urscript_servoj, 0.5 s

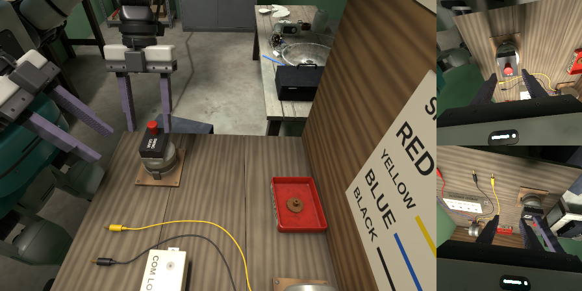R joints 134 29 -98 132 -86 77 -84, 384 -60 193, 56 8 -83, -14 99 0, 55. L joints -56 147 71 104 124 -64 -20, 435 41 152, 4 -36 -93, 99 13 0, 68. Torso joints 267. Base. Camera 664 -322 516, -14 67 -73, 98 19 -1
servoj([2.3417, 0.5096, -1.7094, 2.3088, -1.5052, 1.3504, -1.4681]) # right
rq_move(145) # right
servoj([-0.9852, 2.5589, 1.2337, 1.8145, 2.1674, -1.1220, -0.3510]) # left
rq_move(119) # left
set_torso([0.267])
set_base([0.000, 0.000, 0.0000])

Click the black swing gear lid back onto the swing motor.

servoj([-0.9647, 2.5622, 1.3146, 1.7556, 2.2047, -1.2298, -0.3509]) # left
